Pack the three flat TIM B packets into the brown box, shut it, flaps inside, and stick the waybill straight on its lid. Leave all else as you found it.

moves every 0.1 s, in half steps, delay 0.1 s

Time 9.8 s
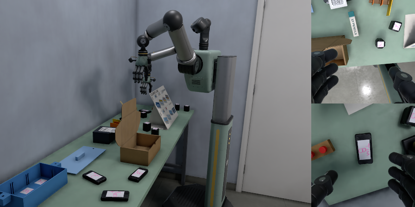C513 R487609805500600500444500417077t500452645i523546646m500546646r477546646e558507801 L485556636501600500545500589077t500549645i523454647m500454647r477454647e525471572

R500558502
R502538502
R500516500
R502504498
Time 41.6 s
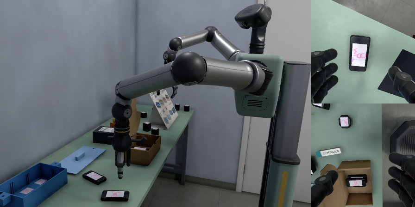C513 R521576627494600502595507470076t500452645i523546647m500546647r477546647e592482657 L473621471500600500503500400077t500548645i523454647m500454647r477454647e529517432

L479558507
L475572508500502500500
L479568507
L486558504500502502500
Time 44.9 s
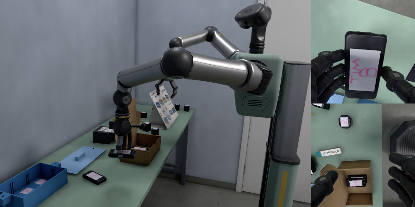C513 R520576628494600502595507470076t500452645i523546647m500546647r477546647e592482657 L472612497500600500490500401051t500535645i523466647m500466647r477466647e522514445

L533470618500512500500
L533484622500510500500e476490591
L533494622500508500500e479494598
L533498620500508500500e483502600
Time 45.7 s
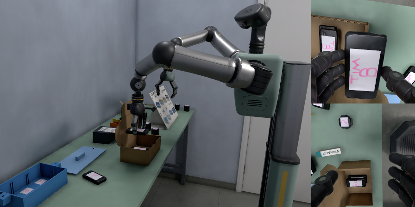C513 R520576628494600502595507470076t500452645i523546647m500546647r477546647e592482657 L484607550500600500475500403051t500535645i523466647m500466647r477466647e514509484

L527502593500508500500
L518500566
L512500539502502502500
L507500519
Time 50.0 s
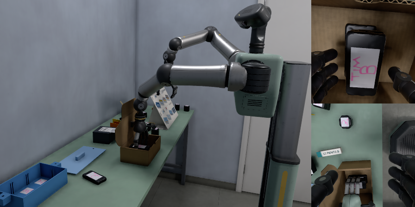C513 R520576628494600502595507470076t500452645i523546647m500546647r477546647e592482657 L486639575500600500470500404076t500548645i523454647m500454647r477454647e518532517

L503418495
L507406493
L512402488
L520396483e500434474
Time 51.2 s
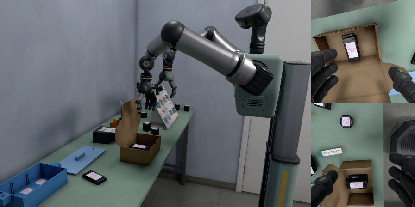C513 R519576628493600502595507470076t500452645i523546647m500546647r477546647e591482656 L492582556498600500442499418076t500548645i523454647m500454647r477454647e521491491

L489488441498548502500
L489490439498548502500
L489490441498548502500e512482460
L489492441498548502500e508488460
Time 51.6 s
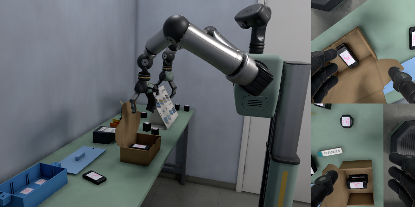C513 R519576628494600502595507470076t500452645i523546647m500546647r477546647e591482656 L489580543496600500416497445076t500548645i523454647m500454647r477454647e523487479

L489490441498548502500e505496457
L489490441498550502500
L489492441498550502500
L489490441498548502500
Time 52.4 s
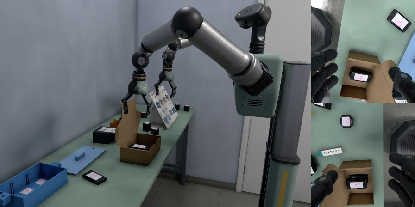C513 R519576628494600502595507470076t500452645i523546647m500546647r477546647e591482656 L484576518494600502401494516076t500548645i523454647m500454647r477454647e529483458

L496496474498522502500
L498496486500510502500
L501498494500504500500
hold
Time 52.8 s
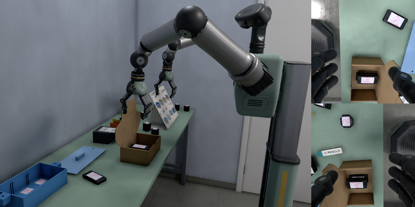C513 R519576628494600502595507470076t500452645i523546647m500546647r477546647e591482656 L483576513493600503405493530076t500548645i523454647m500454647r477454647e531483453

hold
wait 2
L504498501
hold
hold
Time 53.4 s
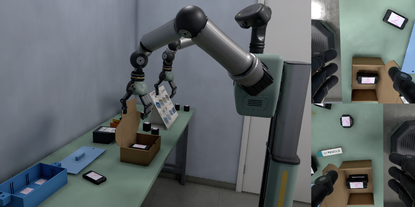C513 R519576628494600502595507470076t500452645i523546647m500546647r477546647e591482656 L483576513494600503405493530076t500548645i523454647m500454647r477454647e531483453

hold
R482504501492500501500t500504500i500497500m500496500r500496500e487522506 L486504512508500497500t500496500i500503500m500503500r500503500e482524503
R458512501483500505500t500507500i500493500m500493500r500493500e476542514 L467512525515500494500t500493500i500507500m500507500r500507500e470544505
R432522503472498504500t500510500i500490500m500490500r500490500e470550513 L449522538524498488500t500490500i500510500m500510500r500510500
R413528503467496507500t500511500i500488500m500489500r500489500 L435528551530498485500t500489500i500511500m500511500r500511500
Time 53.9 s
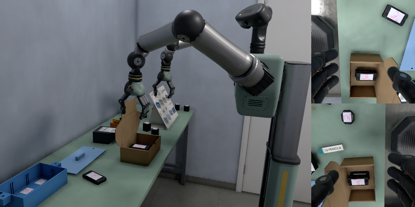C513 R515577627492600495595506470071t500455645i523544647m500543647r477543647e589486658 L480577516496600508405494530071t500545645i523456647m500456647r477456647e528487453

R403532503463496508500t500511500i500488500m500488500r500488500 L428532556534500485500t500489500i500512500m500512500r500512500
R403532501461496508500t500512500i500488500m500488500r500488500 L428534558536500484500t500488500i500512500m500512500r500512500
R410540494463496510500t500502500i500499500m500499500r500499500 L436542558534498487500t500498500i500501500m500501500r500501500
R423550488471498509500t500507498i500497499m500497499r500497499 L452548556529498489500t500493499i500503499m500503499r500503499
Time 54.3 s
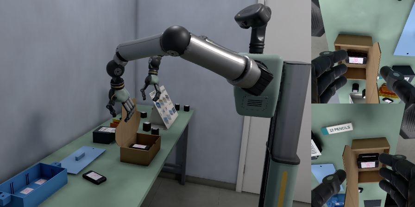C513 R493584627490594468596501472045t500467645i523530647m500530647r477530647e578499657 L464584528508594532404499528046t500533645i523470647m500470647r477470647e520499460

R450558475481498505500t500503500i500498500m500498500r500498500 L477558550519500493500t500498500i500503500m500503500r500503500
R473564468t500502500i500499500m500499500r500499500 L497564543510500498500i500501500m500501500r500501500
R489558467t500505499i500497500m500497500r500497500 L509558533t500495499i500503500m500503500r500502500
R496546472t500501500i500499500m500499500r500499500 L512548524t500499500i500501500m500501500
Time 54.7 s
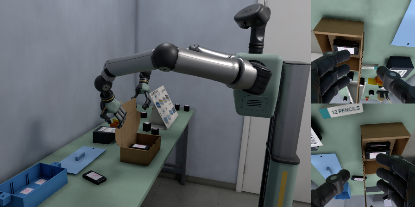C513 R481597622488588454597500474039t500471645i523527646m500527646r477527646e568512652 L457597540514588545404501528039t500530645i523473647m500473647r477473647e514512468

R498536476t500502500 L511538521t500498500
R497530482t500506498i500497499m500497499r500497499 L507530517t500494498i500503499m500503499r500504499
R498518490t500501500i500499500m500499500r500499500 L504516510t500499500i500501500m500501500r500501500
Rt500505499i500497500m500497500r500497500 Lt500495499i500503500m500503500r500502500
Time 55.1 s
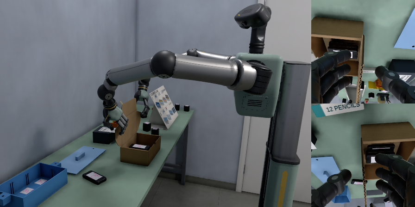C513 R480606617487588454597500474035t500474644i523526646m500526646r477526646e565517650 L458606545513588546404500527035t500527644i523474646m500474646r477474646e513518471

Rt500498501i500500501m500500501r500500501 L504498497t500502501i500500501m500500501r500500501
hold
hold
hold
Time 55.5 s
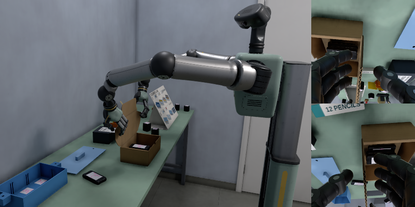C513 R479607616487588454596500474032t500475644i523525647m500525647r477525647e565518650 L458607545513588546404500527033t500525644i523475647m500475647r477475647e513518471

R504498499500504500500t500503501i500496500m500496500r500496500 L504498499500496500500t500497501i500504500m500504500r500504500
R506498499500508500500t500504501i500494500m500494500r500494500 L506498499500494500500t500496501i500506500m500506500r500506500
R510498496500508500500t500505500i500494500m500494500r500494500 L508498499498494498500t500495500i500506500m500506500r500506500
R508498499502508498500t500506500i500494500m500494500r500494500 L508498499498494498500t500494500i500506500m500506500r500506500
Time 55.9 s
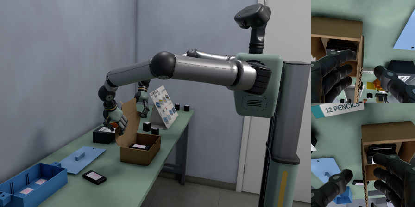C513 R479607616486588454596500471029t500476645i523522647m500522647r477522647e566518651 L458607545512588546403500525029t500525645i523478647m500478647r477478647e513518470

R508498499502510498500t500506500i500494500m500494500r500494500 L508498501498494500500t500494500i500506500m500506500r500506500
R506498497502510498500t500506500i500494500m500494500r500494500 L506498499498492500500t500494500i500506500m500506500r500506500
R508498497500508498500t500506500i500494500m500494500r500494500 L506498499500492500500t500494500i500506500m500506500r500506500
R508498497500508500500t500506500i500494500m500494500r500494500 L506498497500494500500t500494500i500506500m500506500r500506500
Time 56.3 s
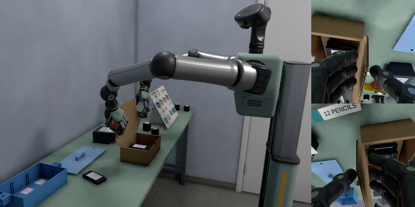C513 R480607616484589456593499464016t500482645i523515647m500515647r477515647e568518653 L459607545510589545402501520016t500519645i523485647m500485647r477485647e513518469

R508498499502510500500t500506500i500494500m500494500r500494500 L508498497498494498500t500494500i500506500m500506500r500506500
R508498497502510498500t500506500i500494500m500494500r500494500 L508496501498492498500t500494500i500506500m500506500r500506500
R508498497502510498500t500500499i500494499m500494499r500494499 L508498501498490500500t500494499i500506499m500506499r500507499
R507498495501514496500t500504498i500498499m500498499r500497499 L508500499498486498500t500497499i500502499m500502499r500503499
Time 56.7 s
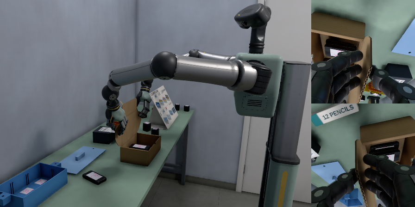C513 R481607616482589458591498458003t500488646i523509647m500509647r477509647e569518655 L460607545508589545401502514004t500513645i523491647m500491647r477490648e514518467

R511498492501526494500t500510495i500497497m500497497r500496497 L514498498495474495500t500491496i500503498m500504498r500506497
R515500490502538490500t500517492i500495497m500495497r500494496 L518498499493462493500t500486493i500505497m500506497r500508496
R516498487502544488500m500494497r500493496e502500502 L520498501491456491500t500484492i500506497m500507497r500510496
R514498486502548488500i500496498r500491496 L519498503490454489500i500506498m500508497r500511496e500498500
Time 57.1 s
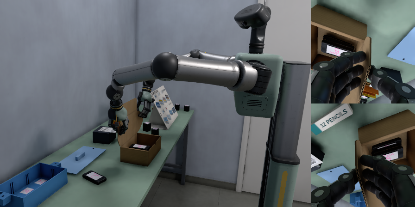C513 R483607615479591463581495441000t500490644i523504645m500506646r477508646e571518657 L462607545503590543400505495000t500511645i523496645m500494646r477491647e514519463

R514498484500548486500 L519498505492452489500i500505498
R512498484500548486500r500491497 L519500507494452489500m500507497r500510496
R510500484498548486500 L519500507494452487500
R509500482496548486500 L518502509494452487500
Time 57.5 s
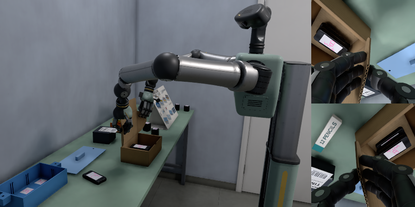C513 R486607612476593472554488416000t500490644i523504645m500506646r477508646e572519658 L466607546495593537409511460000t500510645i523497645m500495646r477493647e515519461

R509500482496548486500 L518502511496452486500
R507502483494548489500 L518502509498452486500
R507502481493548491500 L518504511500452488500
R507502481493548491500e493508495 L518506511502452488500
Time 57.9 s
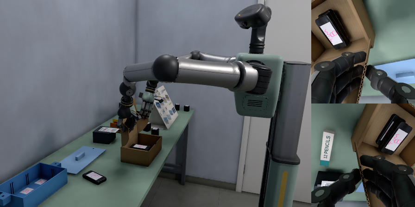C513 R487607608475594477519482404000t500490644i523504645m500506646r477508646e571521658 L469607548492594532431518430000t500510645i523496645m500494646r477492647e514521463

R509506478491548495500e495508497 L520506511506452489500
R511508478490548500500t500512494i500495498m500493497e505518507 L522508511509452495500
R515512477491546507500e512528514 L526514508512454502500i500507497
R521518477493542517500e521528521 L529520506516458510500
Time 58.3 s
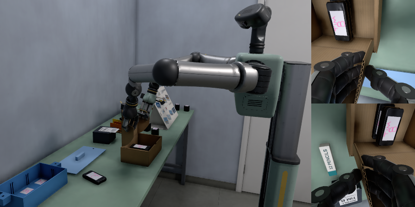C513 R489607604470593481483475405000t500491644i523505645m500506646r477508646e572523658 L473607551485593533461525411000t500510644i523496646m500494646r477492647e514524461

R529526479499530531500t500511495i500493497e535538531 L536528498520470523500e511532454
R537536480504516542500e544546534 L540536494520482535500
R538540482509506547500 L539542492519492542500t500487495i500509496
R534544485511502545500 L535546491517498544500
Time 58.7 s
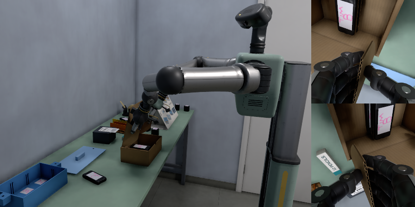C513 R494611600446583488469467411000t500491643i523505646m500507646r477508646e579530665 L480611551461583539477533408000t500509644i523495646m500493646r477492647e517531451

R525538490510500537500t500510496i500491496m500492497 L527540492514500536500
R517532493509500531500e541564516 L519534495511500529500i500510494e529566463
R515528492508500527500e538566510 L516532498508502527500e530568469
R515526494508498525500e529560502 L516530496508502525500e527562480
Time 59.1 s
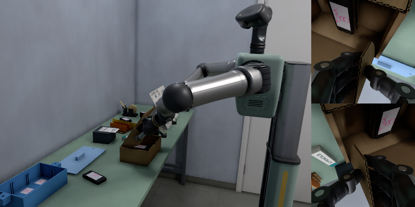C513 R499618598424565495477466409000t500491643i523506646m500507646r477507646e588543670 L485618550440565546469534411000t500509644i523494647m500494647r477493647e523544441

R514524496506498525500i500490495r500494498e517554495 L513528494508502525500i500512494r500507497e521558493
R510524498508500525500e502554486 L511528494508502525500e517560505
R508526499508500525500e492558475 L509528495506500525500e517564516
R508526501508500525500e491564469 L509530495506500525500e516566524
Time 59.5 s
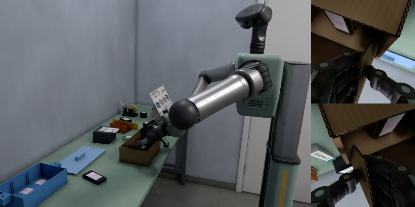C513 R502623597414551498483467407000t500491644i523505646m500506646r477507646e591555669 L488623549429550550463533413000t500509644i523494646m500494647r477493647e528557439

R508528501510500527500e490568463 L508530497508500527500
R508526501510500525500e496564464 L508528497506500525500
R506514501506500515500 L506516497
L504506497501500506500
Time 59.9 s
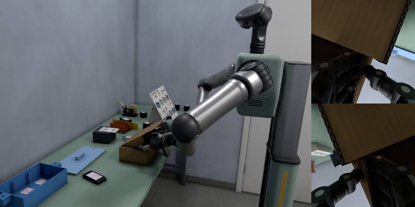C513 R504629597406535500488470405000t500491644i523505646m500506646r477508647e590568662 L489628549421534552457530415000t500509644i523495646m500494647r477492647e531569445

Ri500491494r500492496 L502502500
Lt500488494r500510496
hold
hold
hold
